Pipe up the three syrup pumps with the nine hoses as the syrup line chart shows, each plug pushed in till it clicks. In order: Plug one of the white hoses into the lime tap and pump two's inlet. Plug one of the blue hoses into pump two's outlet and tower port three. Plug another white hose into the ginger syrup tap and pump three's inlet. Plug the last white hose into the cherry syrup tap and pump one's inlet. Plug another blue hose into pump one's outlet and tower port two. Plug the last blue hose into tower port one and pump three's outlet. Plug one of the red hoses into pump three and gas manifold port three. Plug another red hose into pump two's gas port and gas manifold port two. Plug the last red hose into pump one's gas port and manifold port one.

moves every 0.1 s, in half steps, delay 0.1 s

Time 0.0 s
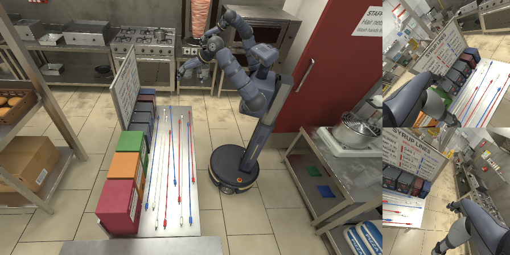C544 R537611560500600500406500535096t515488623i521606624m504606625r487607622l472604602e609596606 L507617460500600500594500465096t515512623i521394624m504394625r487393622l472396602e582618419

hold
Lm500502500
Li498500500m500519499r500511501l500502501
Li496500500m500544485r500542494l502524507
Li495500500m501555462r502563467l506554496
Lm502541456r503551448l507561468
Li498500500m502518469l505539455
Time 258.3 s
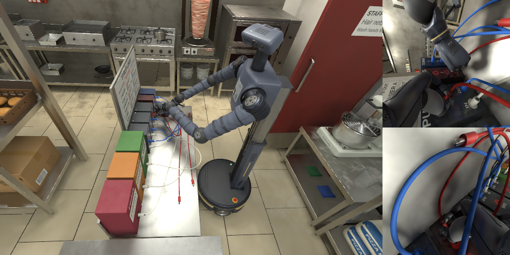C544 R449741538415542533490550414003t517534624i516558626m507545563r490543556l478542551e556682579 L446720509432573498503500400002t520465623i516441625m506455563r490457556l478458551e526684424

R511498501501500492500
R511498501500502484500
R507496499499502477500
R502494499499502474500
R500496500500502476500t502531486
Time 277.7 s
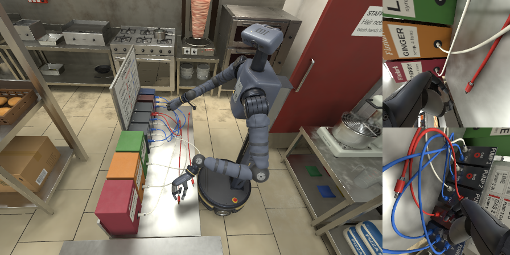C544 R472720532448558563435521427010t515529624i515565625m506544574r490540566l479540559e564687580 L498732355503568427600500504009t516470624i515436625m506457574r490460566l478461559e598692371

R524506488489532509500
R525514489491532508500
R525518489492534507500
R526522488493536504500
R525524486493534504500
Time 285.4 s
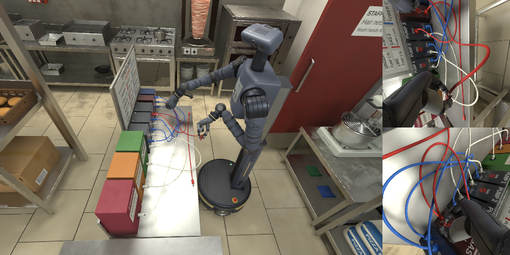C544 R466722539441564549480548414002t516536624i516559626m506545563r490542556l478542551e558678585 L529716454486566426589476461003t515465624i516440625m507455562r490457556l478458551e603707424

R473512499503482497500 L438472554503538500500t504477491i504523491e419506507
R475512498503484497500 L437476549503538500500t504474489i505526488e420502495
R480508499502488499500 L437482541504538502500t505472487i506528486e428498490
R486506499500492500500 L437486534506536500500e444498487
R490504498500494500500 L438492527507536502500i505527487e450496482
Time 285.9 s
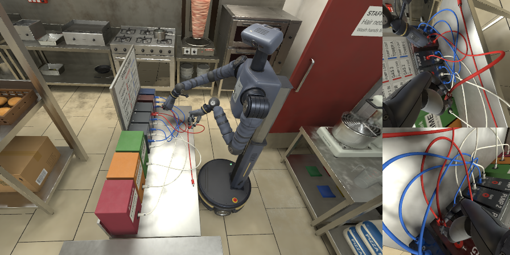C544 R459726538435564541494550413002t516535624i516559626m506545563r490542556l478542551e554676584 L511708469460567437569477432002t515465624i516440625m507455562r490457556l478458551e580709424

R492502499500494500500 L439494524508538503500e442492463
R490502498 L437496522508538503500e422484443
R489504499500496500500 L435500519508536501500e409474431
R489506499500494500500 L426506516510536499500e414468431
R489504499 L420512514511536501500e435470443
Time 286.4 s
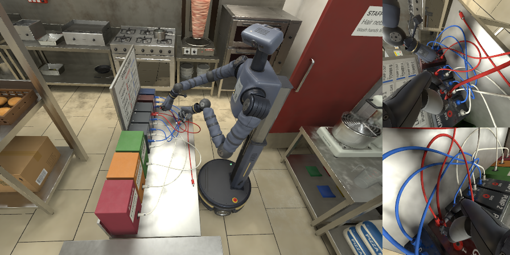C544 R456727538433564538498550413002t516535624i516559626m506545563r490542556l478542551e552676583 L493707477441569458542482411002t515464624i517440625m507455562r490457556l478458551e561705414

R489502502501496502500 L411522510513534500500e451472455
R490502501 L405530506516528500500
R490502501 L402536500516524500500
R490502501500498500500t502530487r500501500 L405540497516520500500
R492502499 L418536494513514500500
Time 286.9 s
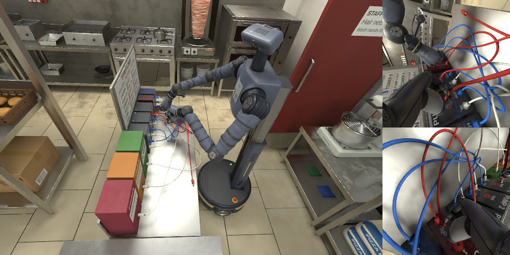C544 R453728538431563536501550413002t516535624i516559626m506545563r490542556l478542551e550676581 L468713481432572485514492401002t515464624i517440625m507455562r490457556l478458551e545697403

R494502500 L439528497510510499500
L467516499507506499500
hold
Lt505475490i504525489
Lt504483494i502517493
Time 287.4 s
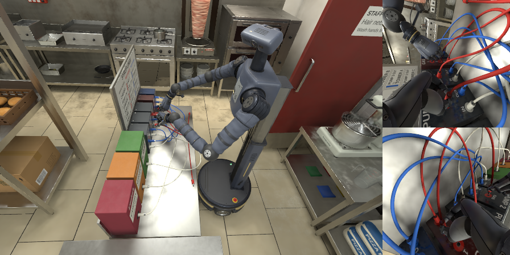C544 R452728538431563535501550413002t516536624i516559626m506545563r490542556l478542551e549676581 L454719481432573496506500400002t515464624i517440625m507455562r490457556l478458551e539692401

Lt504488496i502512496
Li502512496
Lt503487496
hold
hold
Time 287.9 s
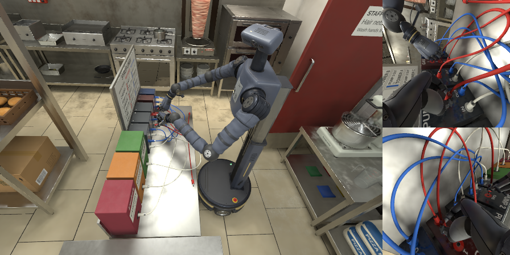C544 R452728538431563535501550413002t516536624i516559626m506545563r490542556l478542551e549676581 L454719481432573496506500400003t516465624i516440625m507455562r490457556l478458551e539692401

R493500498 L493502498
R486500496 L486504496
R485500495 L485502497
R486500496 L486502499
R487498500 L489500499
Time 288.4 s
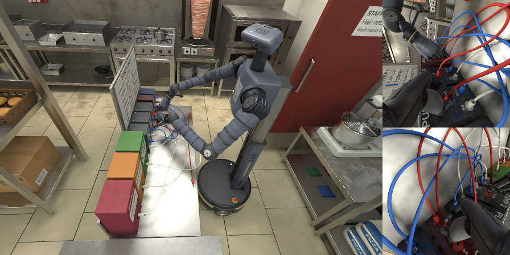C544 R450728537431563535501550413002t516536624i516559626m506545563r490542556l478542551e548676579 L452720480432573496506500400003t516466624i516440625m507455562r490457556l478458551e538692401

R488496505 L490498501
L492498499t502485495i502514495
Lt502482494i503517494
Lt502479492i503520492
R493498504500500503500 Lt502476490i504522490
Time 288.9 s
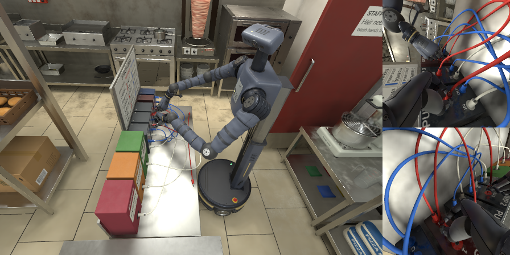C544 R448728537431563535502550413001t515536624i516559626m506545563r490542556l478542551e546675578 L450720481432573496505500400003t516465624i516440625m507455562r490457556l478458551e536691402

Lt503474489i505525489
Lt503471487i505527487
hold
R490500503500498500500t503536480i508461477 L493500498t504464481i507534481
R485498505t503538479i508460476 L489500496500502500500t505463480i507536480
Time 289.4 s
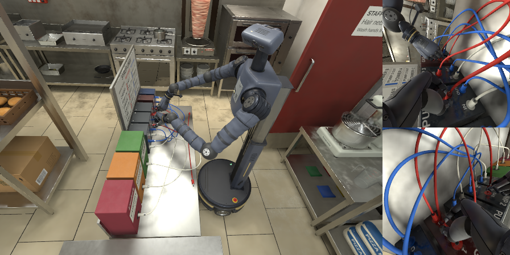C544 R448728537431563535502550413001t516536624i516559626m506545563r490542556l478542551e546675578 L450720480432573496505500400002t516465624i517440625m507455562r490457556l478458551e536691402

R481498506500498500500i509459475 L483502496500504500500t505462480i507537479
R478498505502496499500 L478502493498504501500
R477498504500494497500 L475502492498506501500
R473496505500494497500 L477502491500506500500
R470498505502494499500 L472502489500506500500
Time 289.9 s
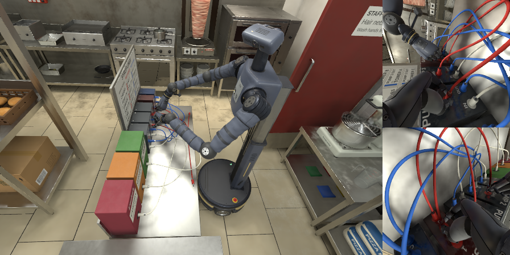C544 R446727538431565532506550413000t514538623i516560626m506545563r490542556l478542551e544674577 L448720480432573499501500400001t517464624i516440625m507455562r490457556l478458551e534689401

R466498506500496500500 L467504489501506502500
R461498507500496500500t505536480 L463504487501504502500t502463480
R466506513502496496500t506526485i508465478 L461504486498502501500
R478510514i508464477 L468506488498502501500
R476508515t501491506i499503501m500498511r500498510l501498509 L468504488
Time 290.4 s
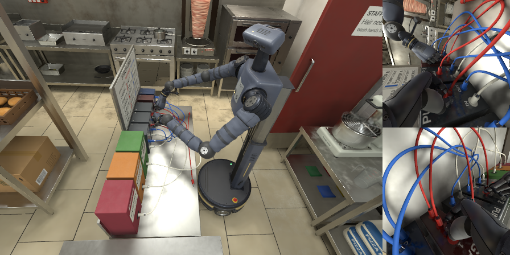C544 R443726537431567528512549414000t514550619i517555625m506545563r490542556l478542551e540672575 L446719479432574504495501400000t521461623i516438625m507455562r490457556l478458551e531686400

R476508515503500500500t501492506
Rt501493505 L470506489498498501500
R485514510500506503500t502500500i502486495m500500502r500500501l500500501 L479506494498492501500
R501518504501516507500t504513492i505471486m500500497r500500497l500500497 L495506504498482501500
R508518503501516507500t506525482i508459475 L500504506498482501500
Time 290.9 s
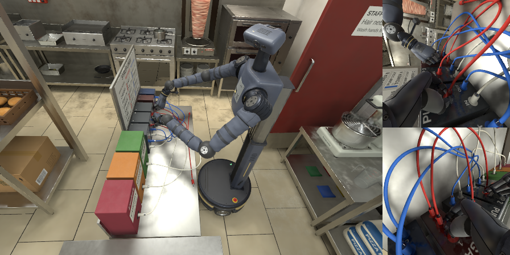C544 R443725537430566528512549414000t514551621i516560626m507543574r490540566l479539560e541672575 L446719479432573504495500400000t520460623i515437626m507455562r490457556l478458551e531686400

Ri508462476m500500497r500500497 L498502504500490500500t502466480
Rm500500497r500500497l501501498 L496502501
R502508511502502499500t505492504i500498500m500500504r500500503l500500503 L496502501
Rt505494503i500496499m500500503r500500503l500500502
R502508511502502499500m500500502r500500502
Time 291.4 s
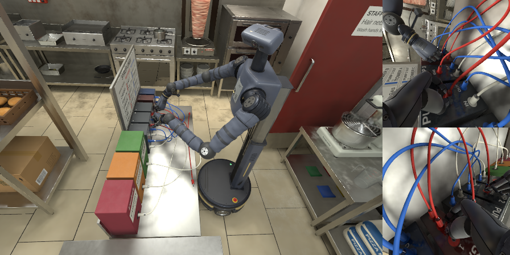C544 R444726536430563533504549413000t511550620i517555625m507543570r490540562l479540556e543674577 L447720480432573498503500400000t519461623i515438625m507455562r490457556l478458551e533688401

Rt503496503i500499500m500500502r500500502l500500501
Rt503501501i501493498m499500500r500500501
R498502501500500500500t503502500m500500499r500500499l500500499 L498502501500500500500
hold
Rt502503499i501492498m500500498
